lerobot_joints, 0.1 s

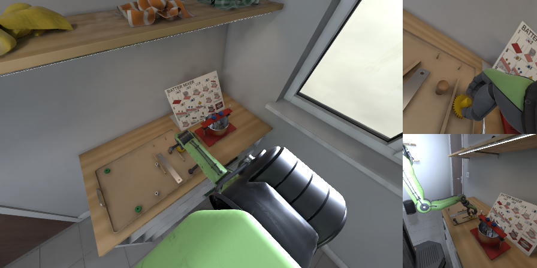R joints 9 10 88 -61 17, 540 -249 46, 0 0 -100, 97 -26 0, 33, tips 15 23 124, 23 71 125, 6 72 125, -10 40 66. Torso joints 819. Base. Head -41 53. Camera 107 -49 766, 46 -40 -80, -65 -76 0
{"j1.pos": 8.8, "j2.pos": 10.1, "j3.pos": 88.1, "j4.pos": -61.3, "j5.pos": 16.6, "grip.pos": 35, "thumb_x.pos": 15.3, "thumb_y.pos": 23.0, "thumb_z.pos": 124.0, "index_x.pos": 23.4, "index_y.pos": 71.0, "index_z.pos": 125.1, "middle_x.pos": 6.4, "middle_y.pos": 71.5, "middle_z.pos": 124.9, "ring_x.pos": -9.9, "ring_y.pos": 40.4, "ring_z.pos": 65.9, "t1.pos": 819.0, "forward.pos": 0.0, "left.pos": 0.0, "turn_left.pos": 0.0, "pan.pos": -40.8, "tilt.pos": 52.7}

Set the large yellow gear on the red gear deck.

{"j1.pos": 8.6, "j2.pos": 10.0, "j3.pos": 87.1, "j4.pos": -60.1, "j5.pos": 16.4, "grip.pos": 35, "thumb_x.pos": 15.4, "thumb_y.pos": 22.8, "thumb_z.pos": 124.0, "index_x.pos": 23.4, "index_y.pos": 71.2, "index_z.pos": 125.1, "middle_x.pos": 6.4, "middle_y.pos": 71.7, "middle_z.pos": 124.9, "ring_x.pos": -9.9, "ring_y.pos": 40.4, "ring_z.pos": 66.7, "t1.pos": 819.0, "forward.pos": 0.0, "left.pos": 0.0, "turn_left.pos": 0.0, "pan.pos": -40.8, "tilt.pos": 52.7}
